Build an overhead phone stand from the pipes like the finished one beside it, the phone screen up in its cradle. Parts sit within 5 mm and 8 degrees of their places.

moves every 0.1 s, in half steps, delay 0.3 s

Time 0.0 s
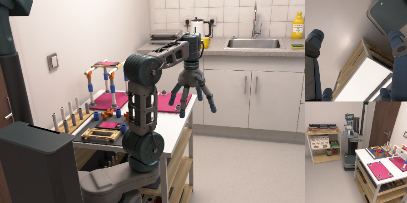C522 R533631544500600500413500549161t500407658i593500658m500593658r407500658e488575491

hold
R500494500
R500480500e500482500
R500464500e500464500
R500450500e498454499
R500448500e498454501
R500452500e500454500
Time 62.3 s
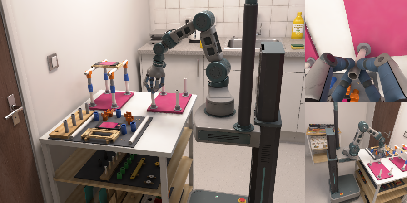C522 R491666687477597508527514405014t500484655i515500655m500516656r483500656e561564657

Rt499516491i473499482m497472481r531499479
Rt500512494i479499488m498478487r524499486
Rt500504498i493500496m499492496r509500496
R500500500t500499500i501500500m500501500r499500500
R500498500t500497500i503500500m500503500r497500500
Rt500495500i505500500m500505500r495500500
R498496499t500487500i514500500m500513500r488500500
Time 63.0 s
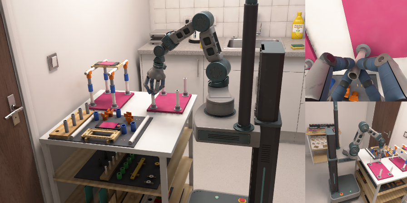C522 R492667687477597508527514405016t500483656i516500656m500517656r481500656e561564657

R498492499t500489501i513500501m500512501
R500480500
R501464498t500497501i504500501r497500501
R495448488498504499500t500499501
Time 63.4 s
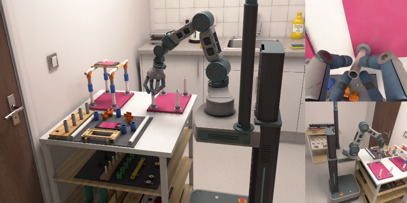C522 R491666687477597508527514405037t500471656i527500656m500528656r472500657e561564657

R486444474497508497500
R469470446495512495500
R455500420494516492500
R447518410494518492500
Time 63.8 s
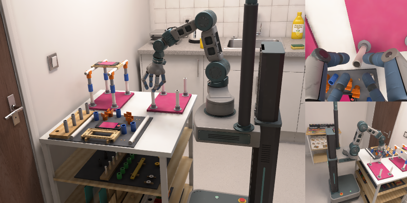C522 R490657685478597508524513404043t500469657i531500657m500531657r469500657e565562655

R446522407494518492500
R448522408494518492500
R448522408493516494500
R450524408495516495500
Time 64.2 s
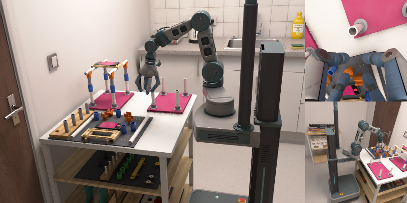C522 R480659667484599506512508401043t500469657i531500657m500531657r469500658e554562651

R450524408496518493500
R447522410496518493500e431522472
R447522410494516492500
R451524411493516494500
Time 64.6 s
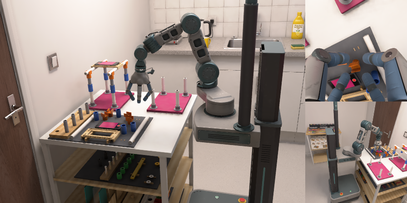C522 R470663647490599504499504400043t500469657i531500657m500531657r469500658e540564646

R449524410495518495500
R452522413498516493500
R456518422497514495500
R468514442497512495500
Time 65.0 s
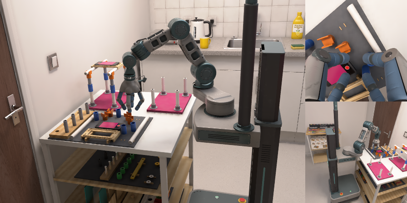C522 R459668627496600502487501401043t500469657i531500657m500531657r469500658e524570638

R479510463497508497500
R490504481
hold
hold
